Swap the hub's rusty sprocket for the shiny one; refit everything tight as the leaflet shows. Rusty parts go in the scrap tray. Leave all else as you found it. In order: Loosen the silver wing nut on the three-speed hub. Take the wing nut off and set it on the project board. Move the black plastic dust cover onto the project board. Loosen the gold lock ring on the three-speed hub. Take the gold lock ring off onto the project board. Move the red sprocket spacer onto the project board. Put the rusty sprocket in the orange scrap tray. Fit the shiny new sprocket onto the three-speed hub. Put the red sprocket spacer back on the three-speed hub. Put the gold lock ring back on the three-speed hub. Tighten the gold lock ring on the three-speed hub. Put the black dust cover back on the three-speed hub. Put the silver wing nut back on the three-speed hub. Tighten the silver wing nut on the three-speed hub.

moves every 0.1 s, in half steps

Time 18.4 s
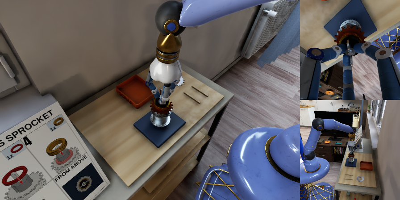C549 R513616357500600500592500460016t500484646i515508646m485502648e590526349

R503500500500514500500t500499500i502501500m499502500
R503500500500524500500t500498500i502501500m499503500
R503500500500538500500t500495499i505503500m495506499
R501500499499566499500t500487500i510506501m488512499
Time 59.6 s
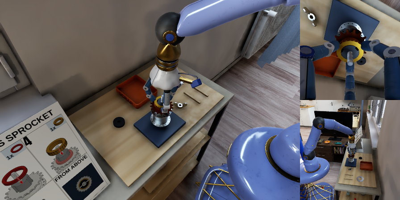C549 R513622357500600500427500432044t500470646i525516646m474515646e587526345

R503498500500394500500
R503498500500394500500
R503498500500392500500m516494494
R503498500500394503500
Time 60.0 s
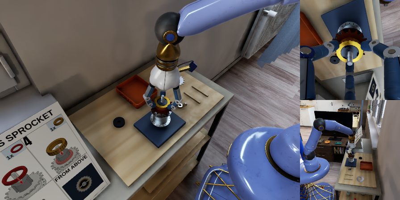C549 R513622357501600500500500400044t500470646i525516646m474515646e588527350

R503498500500394503500
R503498500500394500500
R503498500500394500500
R503498500500400500500t500508497i490492495m512495496
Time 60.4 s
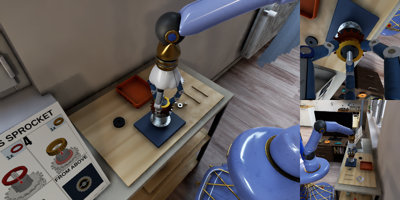C549 R513622357500600500572500430044t500469646i525515646m474515646e589529356

R503498500500440500500t500503499i496497499m504498499
R501498501500484500500t500500499i500501500m499501500
R501498501500516500500t500499500i501501500m499501500
R501498501500540500500t500499500i502501500m499502500
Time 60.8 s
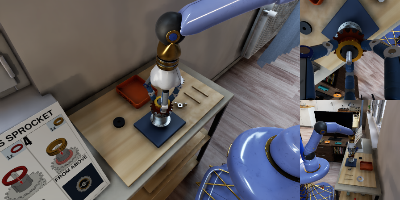C549 R514622357500600500585500447048t500467646i527516646m472516646e590530357

R501498499500570500500t500498500i502501500m498501500
R500500500499594499500t500497500i503502500m497501500
R500500500499606499500
R500500500499608499500t500499500i502501500m498501500
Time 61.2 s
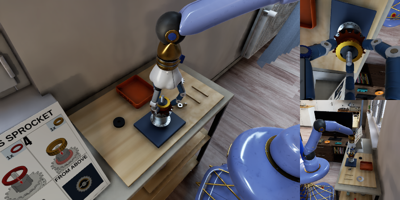C549 R514622357500600500536499407054t500464646i529518646m470517646e589528352

R500498500499608499500i502501500
R500500500499608499500t500499500m499501500e495496482
R499500499500608500500
R500500500501606499500i501500500
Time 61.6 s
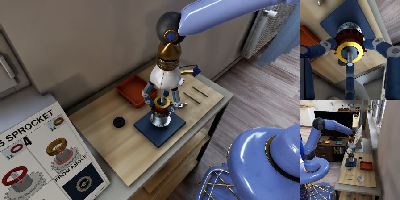C549 R514622357500600500456500410057t500463646i531519646m469518646e588526347

R500498500499606499500
R500498500499608499500
R500500500499608499500
R500500500499608499500
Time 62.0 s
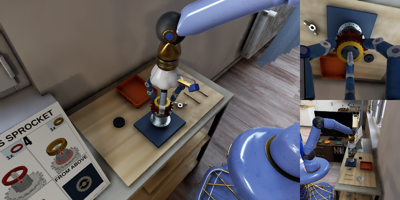C549 R514621357500600500404500471057t500463646i532518646m469518647e586525342

R500500500499608499500
R500500500500608500500
R500500500500606500500
R500500500499606499500
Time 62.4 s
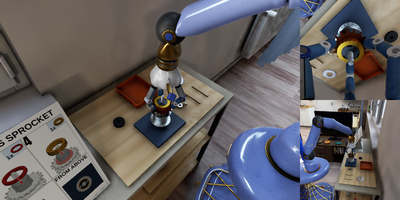C549 R514622357500600500413500550057t500463646i532518646m469518647e585525339

R500500500499608499500
R500500500499608499500
R500498500500608500500
R500498500500608500500
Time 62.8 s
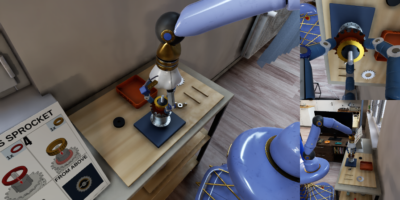C549 R514622357500600500477500597057t500463646i532518646m469518647e584524336

R501500499500608500500e500498494
R500500500499608499500
R500500500499606499500
R500500500500606500500
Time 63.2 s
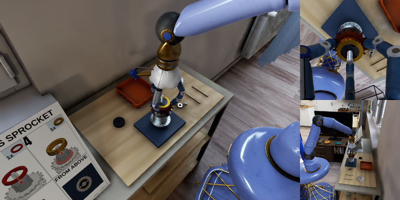C549 R514622357500600499555500583057t500463646i532518646m469518647e584524334

R500498500500608500500
R500498500499600499500
R500500500499562499500
R500500500500522500500
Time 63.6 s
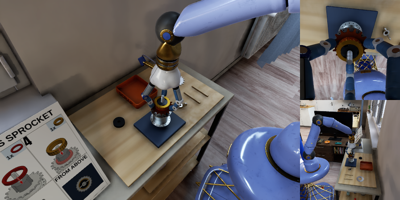C549 R514621357500600499595500531057t500463646i532518646m469518647e583524332

hold
R500500500
Rt500502500i498499500m502499500
R500500500500498500500t500504500i496498500m504498500
R500500500500496500500
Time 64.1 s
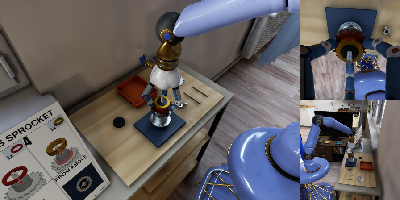C549 R514621357500600500596500529054t500465646i530517646m470517646e583524332

R500500500500496500500t500504500i497498500m504497500
R500500500500494500500t500504500i497498500m504498500
R500500500500490500500t500501500
R500500500500482500500t500506498i491495497m508495497
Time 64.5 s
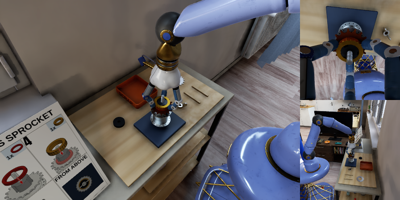C549 R514622357500600499594500534048t500467646i528517647m473516647e583524332

R500498500500450500500t500511496i486491494m514492494
R500498500501416501500t500512496i484490493m516492493
R500498500501402501500i485490494
R500498500501398501500
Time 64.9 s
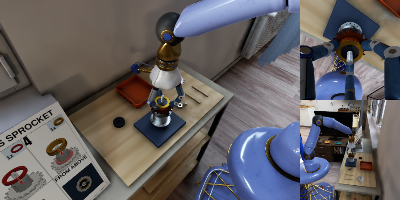C549 R514622357500600500563500578045t500469646i526516646m474514646e583524334

R500498500500398500500
R501498499500398500500i486489494
R501498499501398501500
R501498499501398501500
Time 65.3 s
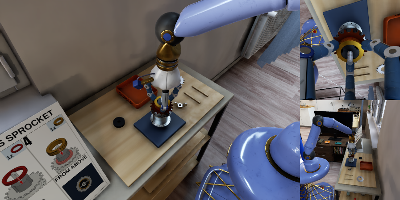C549 R514622357500600500491500600045t500469646i527516646m475515646e584524336

R501498499500398500500
R501498499500398500500
R501498499500398500500e508502518
R501498499500398500500
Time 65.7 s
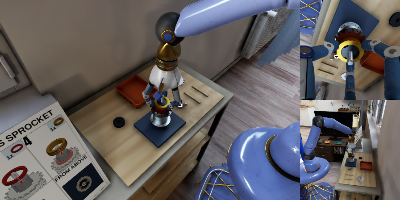C549 R514622357500600500424500565045t500470646i527516646m475515646e585525339

R501498499500398500500
R501498499501398501500
R501496499499398501500
R503496497500398500500
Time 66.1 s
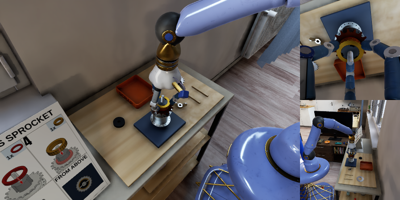C549 R513622357500600500400500493045t500470646i526516646m474515646e586525342

R504498498501400501500
R504498498501398501500
R503496500500398500500
R503496500500398500500
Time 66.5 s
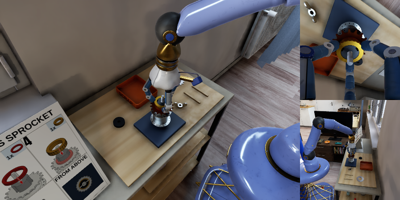C549 R513622357500600500434500425045t500470646i526516646m474515646e587526345

R503498500500398500500
R503498500501398501500i487488494m517493494e508506527
R503496500501400501500
R503496500500400500500
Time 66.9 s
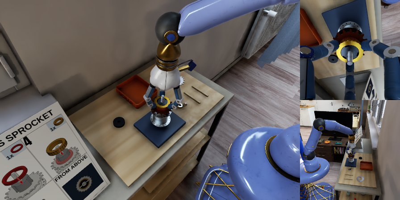C549 R513622357500600500504500400045t500469646i526516646m474515646e588527350

R503498500500398500500
R504496501500398500500
R504496501500398500500
R504498501500406500500t500508498i490492496m512496496
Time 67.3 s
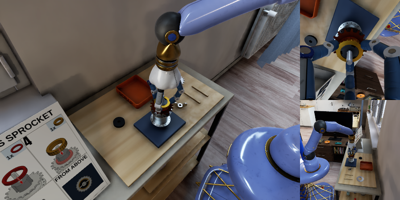C549 R513622357501600500573500432045t500469646i526515646m475515646e589529356

R503496503499444501500t500503499i496497499m504499499
R501496501499486501500t500500499i500501500m499500500
R501498501500516500500t500499500i501501500m499501500
R501498501501538499500t500499500i502501500m499501500
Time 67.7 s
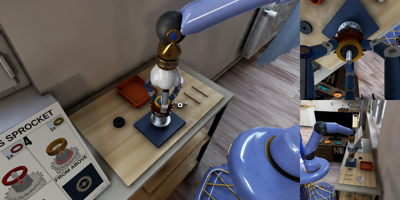C549 R514621357500600499585500447048t500467646i527516646m473516647e590530357

R500500500500570500500t500498500i502501500m499501500
R500500500499596499500t500498500i503502500m498500500
R500500500499606499500i502501500
R500500500499608499500m498501500
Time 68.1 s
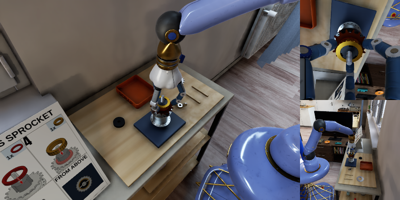C549 R514621357500600500536500407053t500465646i530517646m471517647e589528352

R501498499499608499500
R500500500499606499500i501501500m498501500
R500500500501606499500
R500500500500608497500t500499500i501501500
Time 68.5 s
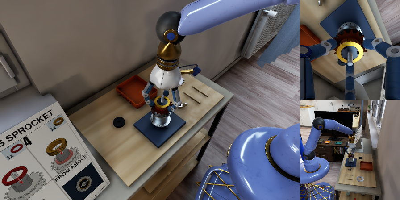C549 R514621357500600500456500410055t500464646i531518646m469518647e587526346

R500498500499608499500i501500500
R500500500500608500500
R500500500500608500500
R500498500499608499500
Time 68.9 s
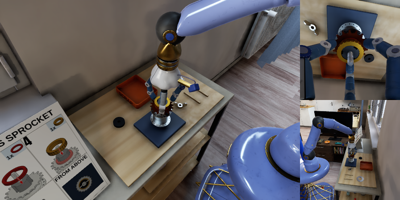C549 R514621357500600500404500471057t500464646i531518646m468518647e586525342

R500498500499608499500
R500500500499606499500e498500493
R500500500500606500500
R500500500500608500500
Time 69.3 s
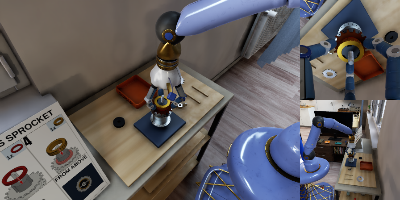C549 R514621357500600500413500549057t500464646i531518646m468518647e585525339

R500500500499608499500
R500500500499608499500
R500500500500608500500
R500500500500608500500
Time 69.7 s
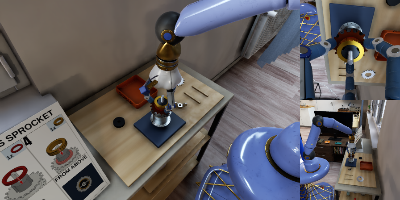C549 R514621357500600500477500597057t500464646i531518646m468518647e584524336

R501500501499606499500
R501498501499606499500
R500498500500608500500
R500500500500608500500
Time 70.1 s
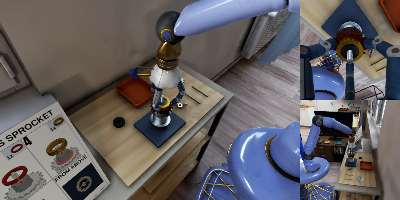C549 R514621357500600500555500583057t500464646i531518646m468518647e584524334

R500500500499608499500
R500500500499600499500
R500500500500562500500
R500500500501522499500
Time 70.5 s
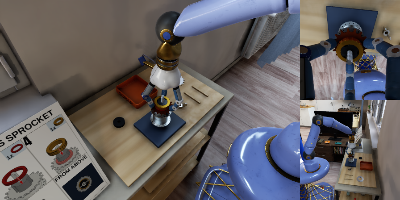C549 R514621357500600499595500530057t500464646i531518646m468518647e583524331

hold
hold
R500498497500496500500t500502500i498499500m503498499
Rt500504500i496498500m505497499
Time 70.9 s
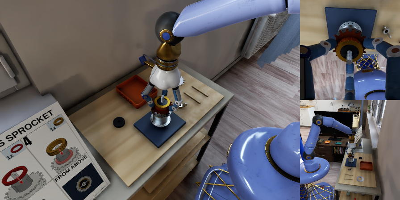C549 R514621357501600500595499530056t500464646i531518646m469518647e583524331

R499500499500496500500m505498500
R500500500500494500500t500504500i496498500m504498500
R500500500500490500500t500504500i501500500
R500500500500482500500t500501500i498498499
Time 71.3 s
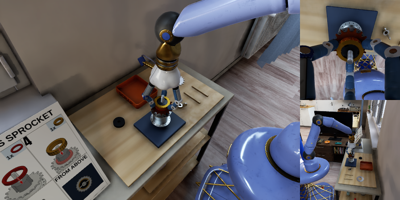C549 R514621357501600500594499534048t500468646i528517647m473515647e583524331

R500500500500450503500t500506498i491494497m509495497
R500500500500416503500t500510496i484490494m515492494
R500498500501400501500t500512496i483489493m517491493
R500498500500398500500e505500518
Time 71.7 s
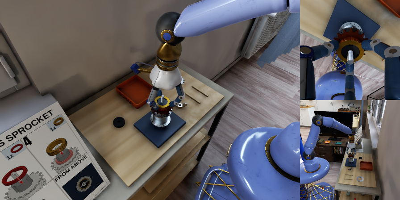C549 R514621357500600500563500578045t500469646i527517646m474514646e583524333

R500498500500398500500
R500498500501398501500
R499498499501398501500m516492494
R499498499500400500500
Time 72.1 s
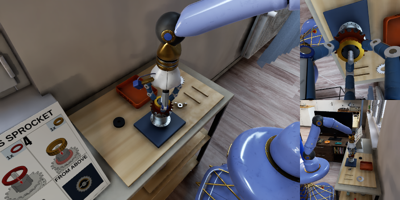C549 R514621357500600500490500600045t500470646i527517646m474514646e584524336

R499498499500400500500
R499498499500398503500
R500498497500398503500
R500498497500398500500i485489494m517493493
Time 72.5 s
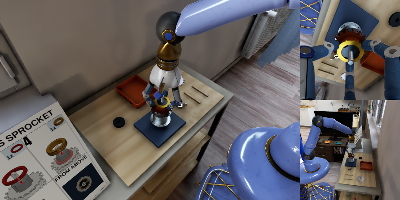C549 R514621357500600500424500565045t500470646i527517646m474514646e585524338

R500498497500398500500
R500498497500398500500
R500498497501398501500
R500498497500398503500
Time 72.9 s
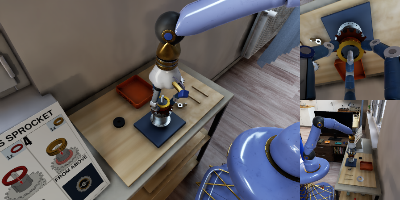C549 R514621357500600500400500493045t500469646i527516646m474515646e586525341

R501498496500398500500e508504521
R501498496500398500500
R501498496500398500500
R503498497500398500500
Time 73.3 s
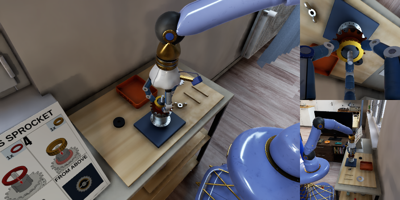C549 R513621357500600500433500425045t500469646i526516646m473514646e587526345

R503498497500398500500i486489494m518494493
R503498497499398501500
R503498497499398501500
R503498497501398501500
